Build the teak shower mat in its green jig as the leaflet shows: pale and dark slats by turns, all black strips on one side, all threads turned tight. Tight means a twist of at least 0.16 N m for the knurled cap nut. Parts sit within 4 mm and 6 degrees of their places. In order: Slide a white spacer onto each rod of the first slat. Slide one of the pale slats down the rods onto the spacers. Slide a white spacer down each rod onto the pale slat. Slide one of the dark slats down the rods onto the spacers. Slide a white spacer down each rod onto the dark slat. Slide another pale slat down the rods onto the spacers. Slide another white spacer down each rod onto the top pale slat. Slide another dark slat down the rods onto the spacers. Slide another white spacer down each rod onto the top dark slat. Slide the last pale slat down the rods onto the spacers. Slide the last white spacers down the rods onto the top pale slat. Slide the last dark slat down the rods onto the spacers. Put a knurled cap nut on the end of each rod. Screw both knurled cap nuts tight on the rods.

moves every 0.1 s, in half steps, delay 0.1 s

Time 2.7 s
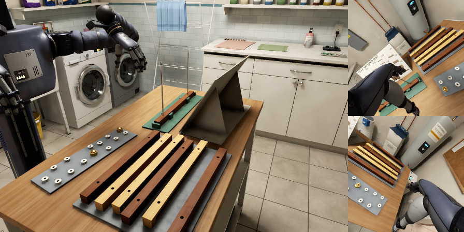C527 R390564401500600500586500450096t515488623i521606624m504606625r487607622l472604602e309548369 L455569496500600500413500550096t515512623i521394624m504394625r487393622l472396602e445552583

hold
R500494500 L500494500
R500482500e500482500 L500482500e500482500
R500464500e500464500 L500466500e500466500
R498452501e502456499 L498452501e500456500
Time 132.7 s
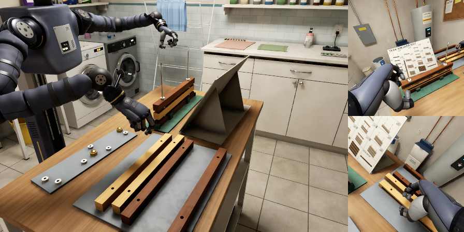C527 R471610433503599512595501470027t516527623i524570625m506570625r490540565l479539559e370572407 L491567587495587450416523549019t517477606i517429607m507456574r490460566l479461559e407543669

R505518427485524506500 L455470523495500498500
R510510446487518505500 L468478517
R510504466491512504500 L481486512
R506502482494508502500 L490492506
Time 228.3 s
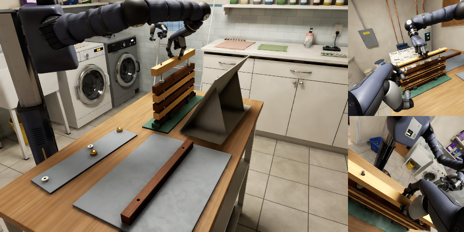C527 R505570531498600500411498546022t515532623i524569625m506569624r490541559l479538554e470516474 L481560592496585448416526548019t517477606i517430608m506456574r490460566l479461560e395554660

R498526501
R498514501
R498504501
hold
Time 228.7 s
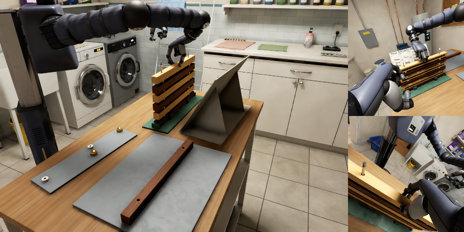C527 R505575531498600500411498546022t515532623i524569625m506569624r490541559l479538554e470518474 L481560592496585448416526548019t517477606i517430608m506456574r490460566l479461560e395554660

hold
R499500498t502518494i499490498m500491498
Rt499500500i500499500m500499500
Rt500498500i500501500m500501500
Rt500498500i500503500m500503500
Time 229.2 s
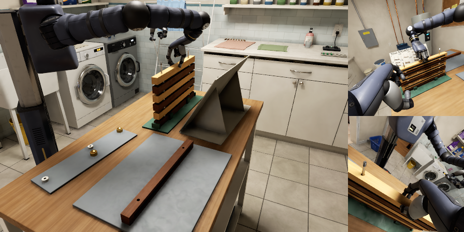C527 R505576531498600500411498546024t515530624i524569626m506570625r490541559l479538554e470518474 L481560592496585448416526548019t517477606i517430608m506456574r490460566l479461560e395554660

Rt500498500i500504500m500504500
Rt500491500i500506500m500506500r500500502l500500501
Rt500491500i500504500m500504500l500500503
Rt500493500i499500500m500501500
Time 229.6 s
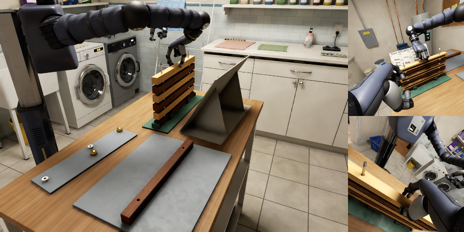C527 R505576531498600500411498546036t515524624i524575626m506576625r490541560l478538555e470518474 L481560592496585448416526548019t517477606i517430608m506456574r490460566l479461560e395554660

Rm500498500r500500502l501501503
Rl501501503
R500494500r500500502
R500480500r500500502
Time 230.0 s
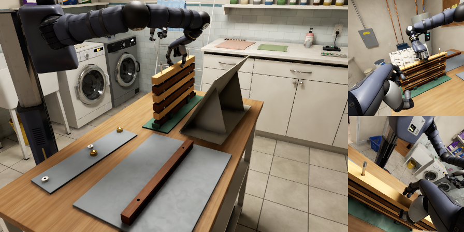C527 R505575531498600500411498546039t515520624i523574626m506575625r490541562l479539559e470518474 L481560592496585448416526548019t517477606i517430608m506456574r490460566l479461560e395554660

R500460500
R498436501r500500502
R498426501e494468507
R500430500r500500502e493468509
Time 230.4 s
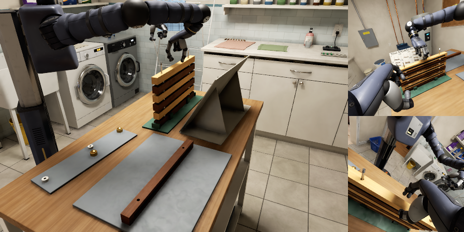C527 R505565531498600501411498546039t515520624i523574626m506574625r490541564l479539559e469513474 L481560592496585448416526548019t517477606i517430608m506456574r490460566l479461560e395554660

R500446500r500499501e497478510
R500466500e498486505
R500482500
hold
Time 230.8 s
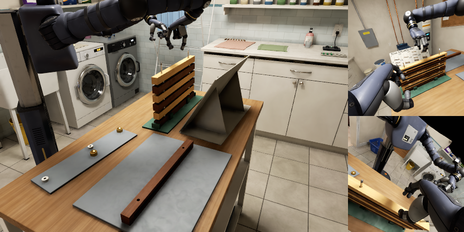C527 R505554531498600500411498546039t515520624i523574626m506574625r491540566l479539560e469510475 L481560592496585448416526548019t517477606i517430608m506456574r490460566l479461560e395554660

R500498500
hold
hold
B500500497
B500500488
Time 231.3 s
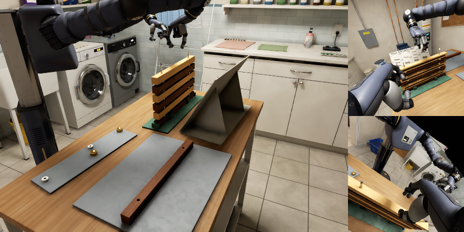C527 R505554530498600500412498547039t515520624i523574626m506574625r491540566l479539560e468510475 L481560592496585448416526548019t517477606i517430608m506456574r490460566l479461560e395554660

B500500474
L500500496 B500500460
R500500494 L501500493 B500500449
R500500494 B500500441
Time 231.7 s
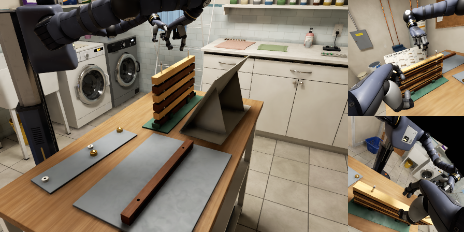C527 R503554513498600500417498556039t515520624i523574626m506574625r491540566l479539560e461510463 L486560577491585448422526557019t517477606i517430608m506456574r490460566l479461560e409554654

R498500496 B500500434
L499498498 B500500429
R497500499 B500500426
B500500427
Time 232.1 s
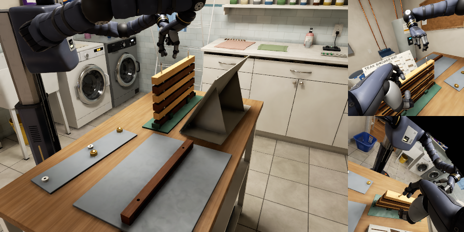C527 R494554481498600501431498573039t515520624i523574626m506574625r491540566l479539560e442510441 L491560547480585452436526573019t517477606i517430608m506456574r490460566l479461560e432554639

B500500430
B500500435
B500500443
B500500453
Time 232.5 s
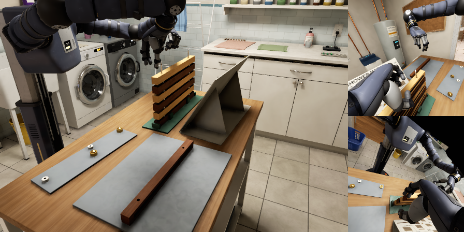C527 R480554454499600501447498585039t515520624i523574626m506574625r491540566l479539560e420510425 L490560519470585457452526584019t517477606i517430608m506456574r490460566l479461560e451554621

R502498504 L500500504 B500500465
B500500477
R502500506 B500500490
R502500506 L500500506
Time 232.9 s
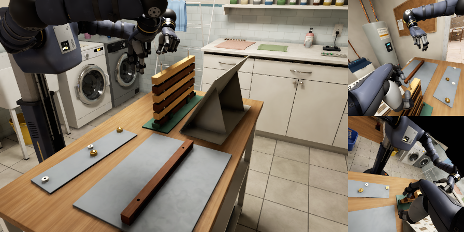C527 R473554444499600502454498589039t515520624i523574626m506574625r491540566l479539560e411510420 L488560508467585459459526587019t517477606i517430608m506456574r490460566l479461560e457554613

hold
hold
hold
hold
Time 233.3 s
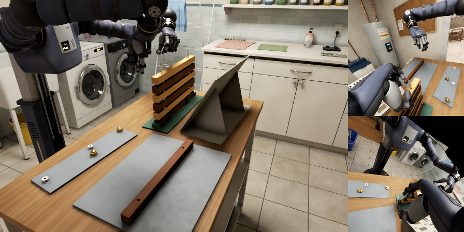C527 R473554445499600501454498589039t515520624i523574626m506574625r491540566l479539560e412510421 L488560510467585459459526587019t517477606i517430608m506456574r490460566l479461560e457554614

Rt500499500i500502500
Rt500493502i499509502m500491495
Rt500482502i496520501m499479482
Rt501474500i495525499m499472463
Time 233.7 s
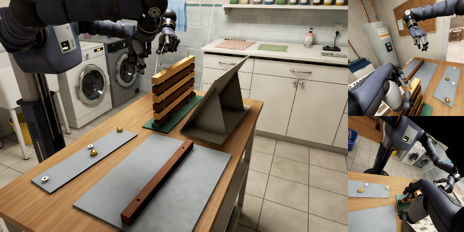C527 R473554445499600501454498589047t514512626i522584627m506563618r491540566l479539560e412510421 L488560510467585459459526587019t517477606i517430608m506456574r490460566l479461560e456554614

Rt500476497i494521496m500480459
Rt500485497i495512497m501491474
hold
Rm501500495
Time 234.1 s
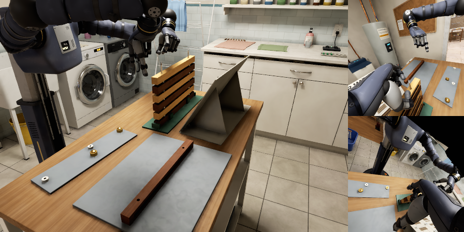C527 R473554445499600501454498589071t515488623i515605624m506543579r491540566l479539560e412510421 L488560509467585459459526587019t517477606i517430608m506456574r490460566l479461560e456554614

hold
R497504499500504500500t500507502i500488502m500500497
R490510497500512500500t500512501i500483499
R481522495501524502500t500512501i500485496
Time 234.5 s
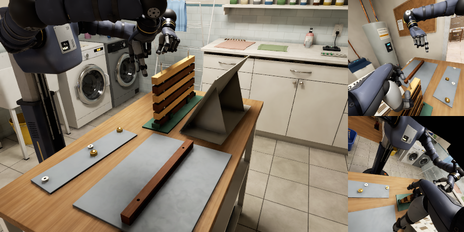C527 R473555445499600501458498591059t515494625i515594625m506543575r491540566l479539560e410510419 L488560510467585459459526587019t517477606i517430608m506456574r490460566l479461560e457554614

R468538490500542504500t500510498i500488487
R458552487500558504500t500509494i501488485
R452560489500568506500t500512487i501489489
R450560505500572506500t501511485i501490495
